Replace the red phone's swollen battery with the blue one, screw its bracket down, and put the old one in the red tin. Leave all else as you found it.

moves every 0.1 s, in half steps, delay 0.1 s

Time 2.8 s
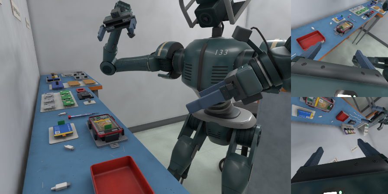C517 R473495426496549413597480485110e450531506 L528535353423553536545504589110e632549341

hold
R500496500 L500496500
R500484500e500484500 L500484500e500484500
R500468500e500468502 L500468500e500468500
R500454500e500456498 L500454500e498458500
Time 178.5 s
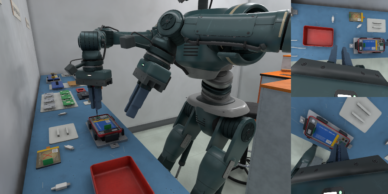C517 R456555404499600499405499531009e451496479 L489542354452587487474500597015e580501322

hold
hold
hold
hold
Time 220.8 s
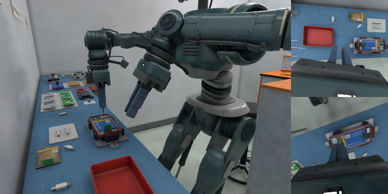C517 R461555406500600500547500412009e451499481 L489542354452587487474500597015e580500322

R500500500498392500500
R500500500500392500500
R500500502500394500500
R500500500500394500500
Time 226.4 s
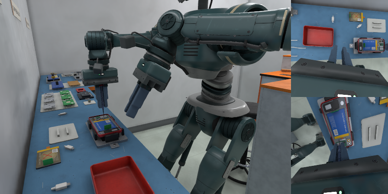C517 R461555406500600500410500457009e451500481 L489542354452587487474500597015e580500322

hold
R500500500500456500500
R500500500500410500500
R500500500500394500500
R500500500500394500500
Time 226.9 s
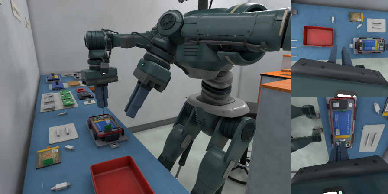C517 R461555406500600500428500431009e451500481 L489542354452587487474500597015e580500322

R500500500500392500500
R500500500500392498500
R500500500500394498500
R500500500498394500500
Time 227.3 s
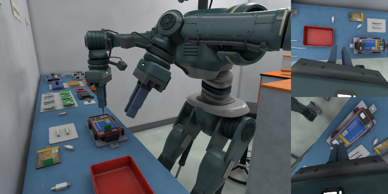C517 R461555406500600500499500400009e451500481 L489542354452587487474500597015e580500322

R500500500498392500500
R500500500500392500500
R500500500500394500500
R500500500500394500500
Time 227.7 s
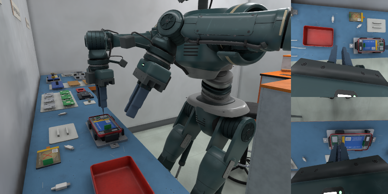C517 R461555406500600500571500430009e451500481 L489542354452587487474500597015e580500322

R500500500500392498500
R500500500500392498500
R500500500500394500500
R500500500498394500500
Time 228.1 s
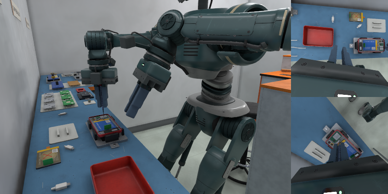C517 R461555406500600500600500502009e451500481 L489542354452587487474500597015e580500322

R500500500498392498500
R500500500500392498500
R500500500500394500500
R500500500500392500500
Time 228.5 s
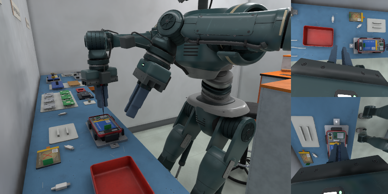C517 R461555406500600500561500579009e451500481 L489542354452587487474500597015e580500322

R500498500500392500500
R500498500500394500500
R500500500500394500500
R500500500500392498500
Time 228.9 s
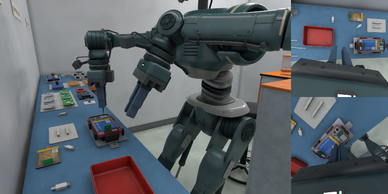C517 R461555406500600500496500600009e451500481 L489542354452587487474500597015e580500322

R500500498500392498500
R500500498500394500500
R500500500498394500500
R500500500500400498500
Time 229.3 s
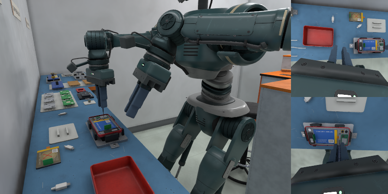C517 R461555406500600500426500567009e451500480 L489542354452587487474500597015e580500322

R500504500500436500500
R500508500500476500500
R500508500
R500506500500508500500
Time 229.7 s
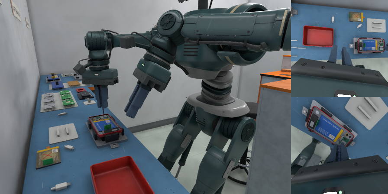C517 R461556406500600500403500525009e451500481 L489542354452587487474500597015e580500322

R500504500500546500500
R500502500500584500500
R500502502500602500500
R500502502500608500500e500496498
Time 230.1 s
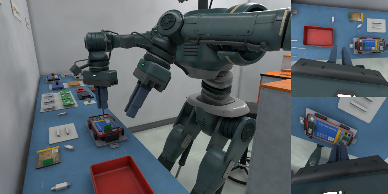C517 R461556406500600500416500554009e451501481 L489542354451587487474500597015e580500322

R500502500502608500500
R500502500502606500500
R500502500500606500500
R500502500500608500500
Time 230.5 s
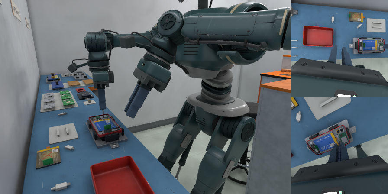C517 R461556406500600500480500598009e451500480 L489542354451587487474500597015e580500322

R500502500500608500500
R500502500502608502500
R500502502500606502500
R500502502500606500500
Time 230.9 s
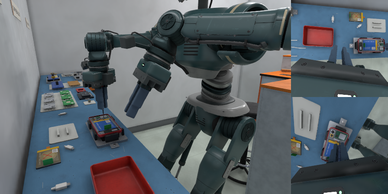C517 R461556406500600500556500583009e451501481 L490542354452587487474500597015e580500322

R500502500500608500500
R500502500502608500500
R502502500502606500500
R502502500500606500500
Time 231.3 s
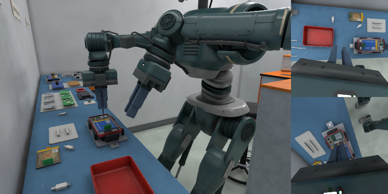C517 R461556406500600500598500518009e451501481 L490542354451587487474500597015e580500322

R500502500500608500500
R500502500500608500500
R500502500500608500500e500498498
R500502500502606500500
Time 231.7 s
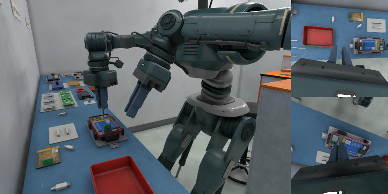C517 R461556406500600500581500442009e451502481 L490542354451587487474500597015e580500322

R500502500502606500500
R500502500500608502500
R500502500500608502500
R500502500500606500500
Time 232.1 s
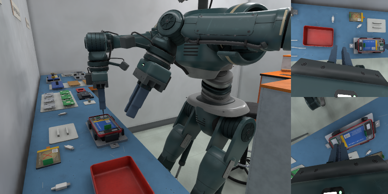C517 R461556406500600500505500400009e451502481 L490542354451587487474500597015e580500322

R500502500500606500500
R500502500502608500500
R500502500502608500500
R500502500500600500500
